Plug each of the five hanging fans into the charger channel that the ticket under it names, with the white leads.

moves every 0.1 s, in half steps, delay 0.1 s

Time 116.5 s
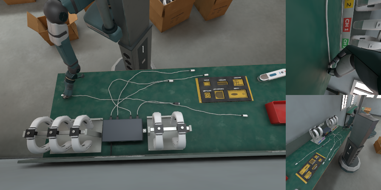C570 R351745339428569490514500401004t515533625i515561626m506543574e398622395

Rt500503500i501491499
Rt501504498i502491497
Rt502512496i503485494m500500497
Rt502519493i504479491
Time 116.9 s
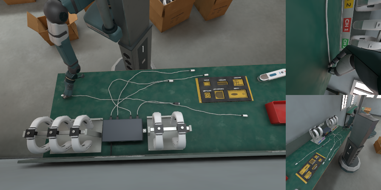C570 R351745339428569489514500401002t515534625i516558627m506544574e398622395

Rt502520493i504478491m500500497
Rm500500497
Rt503519493m500500497
Rm500500497
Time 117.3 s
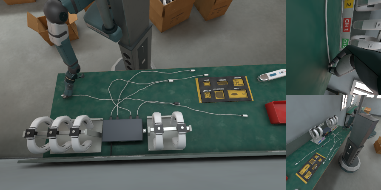C570 R351745339428569489514500401000t514535624i516557626m506544569e398622395

Rm500500497
hold
R501502502m500500497
R501488502
R501472502m500500497
R501458502t503516495i503482493
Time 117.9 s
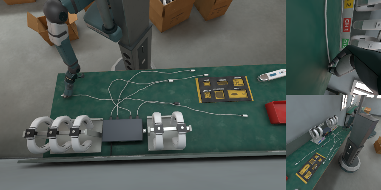C570 R351744339429569490514500401000t514535624i516557626m506544565e398621395

R504454501t503510497i502487496m500501498
R515450500499498498500t502509497i501489496
R527446498
R542444500497494499500i502490497
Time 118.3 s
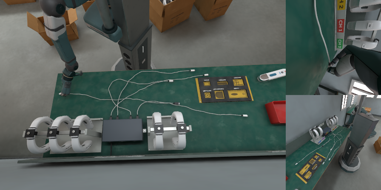C570 R352735339429570489515500401002t515534624i516557626m506545563e400612397

R552444498497492499500
R558444497499492498500t502512497i502490497
R556448497499492498500t502513496i502487495
R535468499t502515495i502485494
